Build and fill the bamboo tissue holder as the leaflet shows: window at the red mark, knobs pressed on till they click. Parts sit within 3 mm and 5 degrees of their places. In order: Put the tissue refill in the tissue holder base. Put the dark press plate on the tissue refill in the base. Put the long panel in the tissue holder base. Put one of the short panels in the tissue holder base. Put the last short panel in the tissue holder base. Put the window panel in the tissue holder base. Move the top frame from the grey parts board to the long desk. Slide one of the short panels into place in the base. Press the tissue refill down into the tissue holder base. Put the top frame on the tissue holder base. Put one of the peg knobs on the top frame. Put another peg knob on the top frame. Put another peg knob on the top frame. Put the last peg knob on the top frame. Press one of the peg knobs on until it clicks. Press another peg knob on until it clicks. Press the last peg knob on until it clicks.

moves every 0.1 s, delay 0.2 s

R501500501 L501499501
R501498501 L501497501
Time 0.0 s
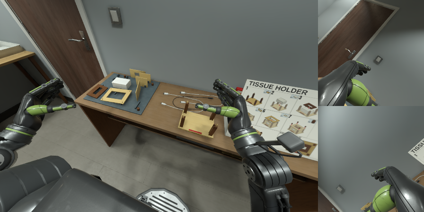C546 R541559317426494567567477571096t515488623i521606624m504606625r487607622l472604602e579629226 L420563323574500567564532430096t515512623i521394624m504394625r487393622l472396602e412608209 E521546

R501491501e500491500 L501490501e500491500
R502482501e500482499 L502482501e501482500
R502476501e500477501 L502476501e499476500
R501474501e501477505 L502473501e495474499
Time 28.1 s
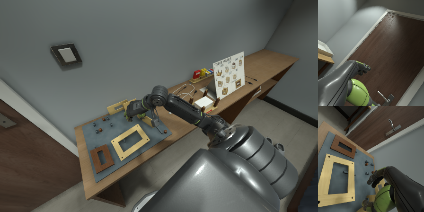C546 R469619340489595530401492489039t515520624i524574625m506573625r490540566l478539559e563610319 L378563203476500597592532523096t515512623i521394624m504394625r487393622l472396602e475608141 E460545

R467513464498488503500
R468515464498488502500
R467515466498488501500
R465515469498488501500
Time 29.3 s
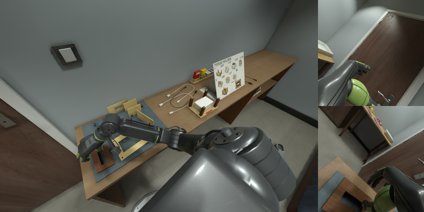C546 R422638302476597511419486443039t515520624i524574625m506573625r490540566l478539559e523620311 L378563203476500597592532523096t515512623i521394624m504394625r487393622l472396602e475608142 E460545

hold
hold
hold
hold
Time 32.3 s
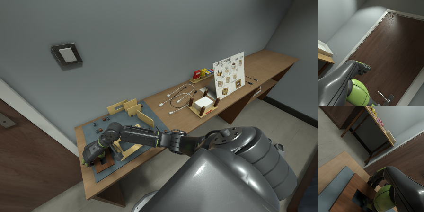C546 R421652301475597508420484443024t515528624i524567625m507567625r490540564l479539557e524622308 L378563203476500597592532523096t515512623i521394624m504394625r487393622l472396602e475608142 E460545

R501490501r500500497l500500498
R500484501
R500480501i499492498r500501497l500500498
R500482501
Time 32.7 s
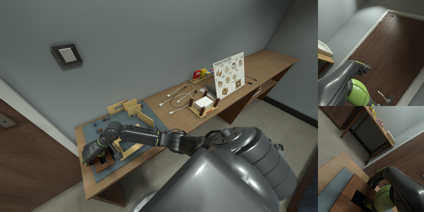C546 R421649301475597508420484443024t515527624i524566625m507566625r490540560l479540554e524621309 L378563203476500597592532523096t515512623i521394624m504394625r487393622l472396602e475608142 E460545

R501491501
Rr500501498l500501499
hold
hold
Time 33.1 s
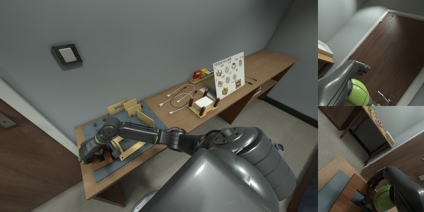C546 R421644301475597508420484443024t515527624i524566625m507566625r490541557l479540552e523620310 L378563203476500597592532523096t515512623i521394624m504394625r487393622l472396602e475608142 E460545

R507492505500502501500r499501499l500501499
R515485510501504501500
R529482518501508502500
R539482525501511503500
R544482529501513503500
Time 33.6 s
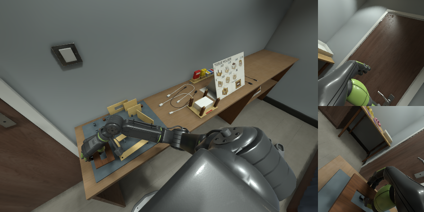C546 R426640304474596510417484446024t515527624i524566625m507566625r490542556l478541551e526620312 L378563203476500597592532522096t515512623i521394624m504394625r487393622l472396602e475608142 E460545

R543482530501513503500e545498503
R542483532501513502500e542495502
R540483534501512501500e540492503
R538483536501512501500
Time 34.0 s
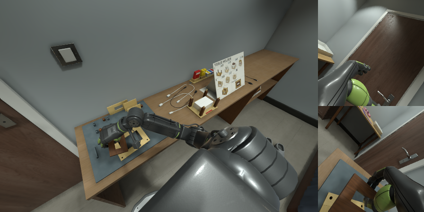C546 R444632316472595517410480462024t515527624i524566625m507566625r490542556l478541551e544620314 L378563203476500597592532522096t515512623i521394624m504394625r487393622l472396602e475608141 E460545

R537484537501513500500
R538487537501513499500
R540490536501513499500
R542492534501513499500
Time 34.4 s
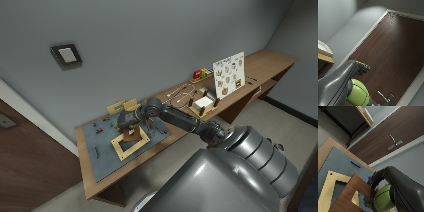C546 R461625332475594523404479479024t515527624i524566625m507566625r490542556l478541551e561615315 L378563203476500597592532522096t515512623i521394624m504394625r487393622l472396602e475608142 E460545

R543494533501513499500e536483494
R544496532501512498500e535484491
R545498530501512498500
R545498529501513498500
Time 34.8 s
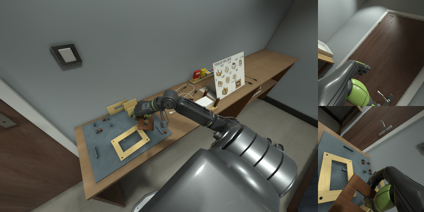C546 R479622346481594529402480498024t515527624i524566625m507566625r490542556l478541551e577607314 L378563203476499597592532522096t515512623i521394624m504394625r487393622l472396602e475608141 E460545

R546499528501514498500
R547499527501514498500e523491480
R547499526500514497500e517496480
R547499525500515497500
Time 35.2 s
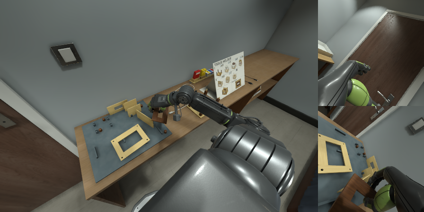C546 R499621358489594533403482516024t515527624i524566625m507566625r490542556l478541551e591600308 L378563203476500597592532522096t515512623i521394624m504394625r487393622l472396602e475608141 E460545

R548499524500515497500
R549500524500515497500
R548500525499515497500
R547501527499515497500
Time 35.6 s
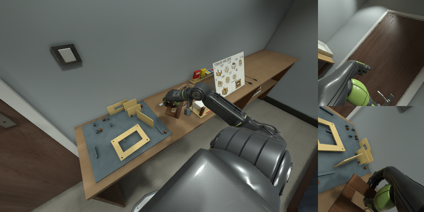C546 R521621369499594534408485537024t515527624i524566625m507566625r490542556l478541551e597599299 L378563203476500597592532522096t515512623i521394624m504394625r487393622l472396602e475608141 E460545

R546503528499514498500
R544504529499514498500
R543504530497514498500
R542504531496513498500
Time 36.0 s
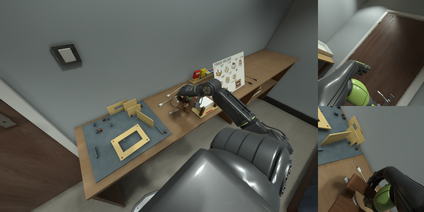C546 R542622380508594532418488556024t515527624i524566625m507566625r490542556l478541551e600599294 L378563203476499597592532522096t515512623i521394624m504394625r487393622l472396602e474608141 E460545

R542504530495513499500
R541503530494513499500
R540503530492513499500
R540503530492512500500t502516495m499493498r500501500
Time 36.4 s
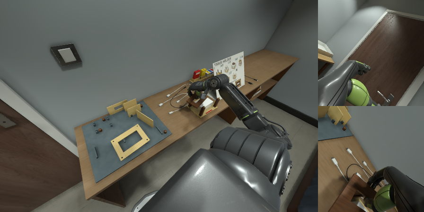C546 R561624393515596523431493572024t515527624i524566625m507566625r490542556l478541551e600596298 L378563203476500597592532522096t515512623i521394624m504394625r487393622l472396602e474608141 E460545

R537504527493511500500
R525508518495508500500
R511510509498504499500
R502507503
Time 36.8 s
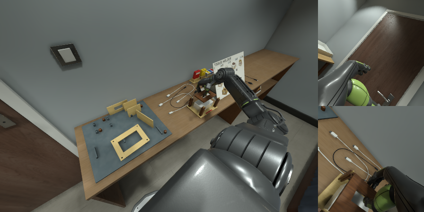C546 R578626404517598509444502583024t515528624i524567625m506567625r490543556l478541551e598589308 L378563203476500597592532522096t515512623i521394624m504394625r487393622l472396602e474608141 E460545

hold
R498499499500500500500
hold
R498501500
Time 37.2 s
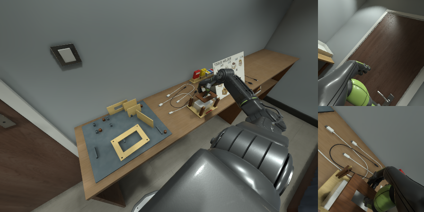C546 R580629405517598508445503584024t515528624i524567625m506567625r490543556l478541551e597588310 L378563203476500597592532522096t515512623i521394624m504394625r487393622l472396602e474608141 E460545

R497512500
R497524499501499499500
R497526499
R498522499
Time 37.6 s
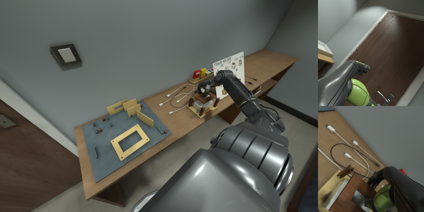C546 R579633405517598507445503584024t516528624i524567625m506567625r490543556l478541551e597589310 L378563203476500597592532523096t515512623i521394624m504394625r487393622l472396602e474608141 E460545

R499512500
hold
hold
hold
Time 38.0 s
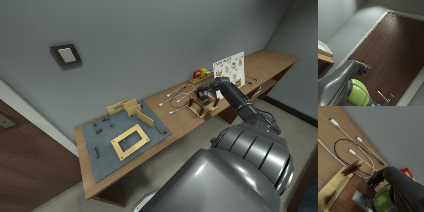C546 R579640405518598508445503583024t515528624i524567625m506567625r490543556l478541551e596592308 L378563203476500597592532522096t515512623i521394624m504394625r487393622l472396602e474608141 E460545

hold
R498500500
R497500499
hold
R498499500
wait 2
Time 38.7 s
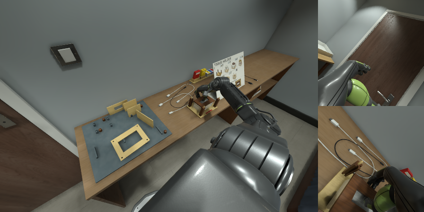C546 R578640405518598508445503583024t515528624i524567625m506567625r490543556l478541551e596593308 L378563203476500597592532523096t515512623i521394624m504394625r487393622l472396602e474608141 E460545

R500499501501500500500
hold
R500499500501500500500
hold
hold
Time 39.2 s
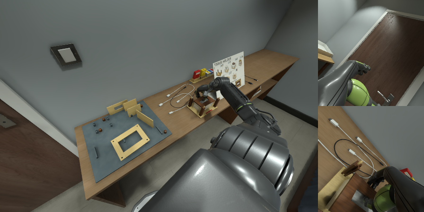C546 R579640405518598509445502583024t516528624i524567625m506567625r490543556l478541551e596593308 L378563203476500597592532522096t515512623i521394624m504394625r487393622l472396602e474608141 E460545

hold
Rt501508498i499496499m500496499
Rt501500500i500499500m500499500
Rt500498500i500502500m500502500
R499500500t500496500i500504500m500504500
hold
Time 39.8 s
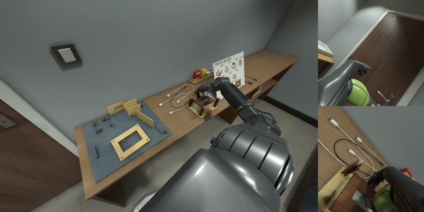C546 R579640405518598510445502583025t516527624i524567626m506567625r490543556l478541551e596593308 L378563203476500597592532522096t515512623i521394624m504394625r487393622l472396602e474608141 E460545

hold
Rt500498500
Rt500498500
R498493500
R498481501
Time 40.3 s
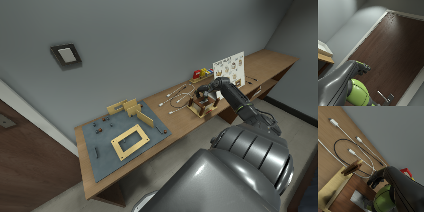C546 R579640405518598510445502583032t516524624i524571626m506571626r490543556l478541551e596593308 L378563203476500597592532522096t515512623i521394624m504394625r487393622l472396602e474608141 E460545

R499477501r500498502l500499502
Rr500499504l501498505
R498497500r500497505l500499504
Rr500499506
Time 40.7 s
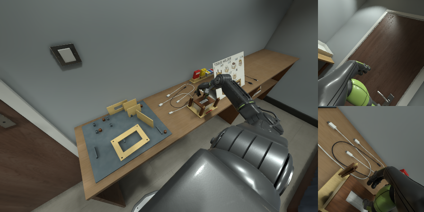C546 R579634405518598510445502583034t515522624i524571626m506571626r490542557l478541551e597591308 L378563203476500597592532523096t515512623i521394624m504394625r487393622l472396602e474608141 E460545

Rl500500502
Rr500501503
R499498500r500500502
Rr500500502l500500502
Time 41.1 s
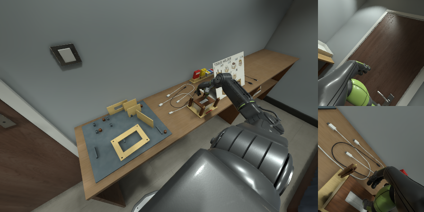C546 R579634405518598510445502583034t515522624i524571626m506571626r490540563l478540556e597591308 L378563203476500597592532523096t515512623i521394624m504394625r487393622l472396602e474608141 E460545

hold
hold
R499490500t500504501i500494500m500495500l501499502
R497480499
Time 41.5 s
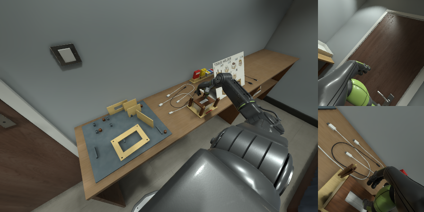C546 R579634405518598510445502583034t515522624i524571626m506571626r490540566l478540558e597591308 L378563203476500597592532522096t515512623i521394624m504394625r487393622l472396602e474608141 E460545

R489474496501496500500i500494500m500494500
R481475492502490500500t500502500i500498500m500499500
R473484488503486499500t500507498i500496499m500497499r500500499l500500499
R468494486504484499500t499502500i500499500m500499500r500499500l500501500
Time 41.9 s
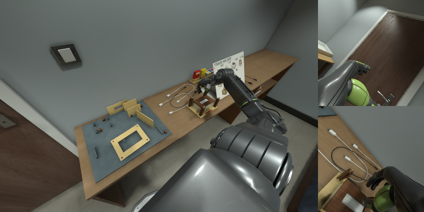C546 R576626404517598512441501581024t516526625i524565626m506565626r490540566l479539560e598589308 L378563203476500597592532522096t515512623i521394624m504394625r487393622l472396602e474608141 E460545

R466499485504482499500t499502500r500499500e502505493
R466500486504482500500r500500501
R467501485504482500500i500501500
R466500485503482500500r500501500l500499500
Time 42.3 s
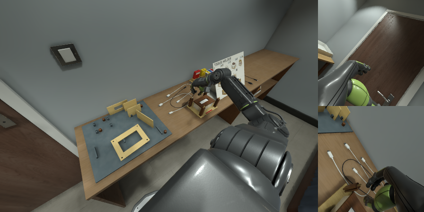C546 R563623398515597522423498564020t515529624i524564626m506564625r490540566l478540560e599590306 L378563203476500597592532523096t515512623i521394624m504394625r487393622l472396602e474608141 E460545

R465499486502482499500
R465499486502482500500
R466499486502482500500
R466500486501482500500
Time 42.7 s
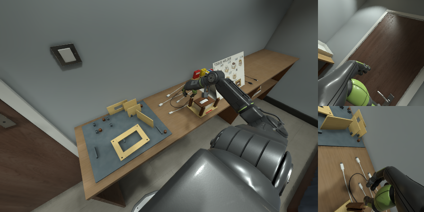C546 R548623393509595529409496541020t515529624i524564626m506564626r490540566l478539560e598592305 L378563203476500597592532523096t515512623i521394624m504394625r487393622l472396602e474608141 E460545

R466499486501482500500
R466500486500482500500
R466500486500482500500
R466500486500482500500
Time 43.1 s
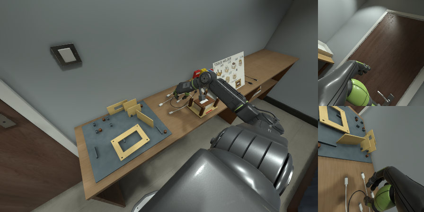C546 R534623386501595533401496515020t515529624i524565626m506564626r490540566l478539560e597591308 L378563203476500597592532522096t515512623i521394624m504394625r487393622l472396602e474608141 E460545

R465500486500482500500e491493516
R465500486499482500500
R466499487500482500500
R466500486500481500500
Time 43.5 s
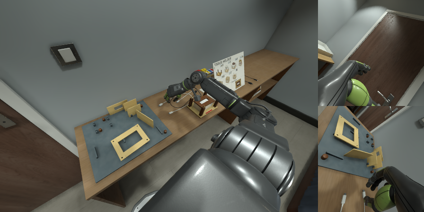C546 R519623380493595532401497488020t515529624i524565626m506564626r490540566l478539560e594589314 L378563203476500597592532523096t515512623i521394624m504394625r487393622l472396602e475608141 E460545

R465501486500481500500
R465500486500482500500
R465500486501482500500
R466500486501482500500
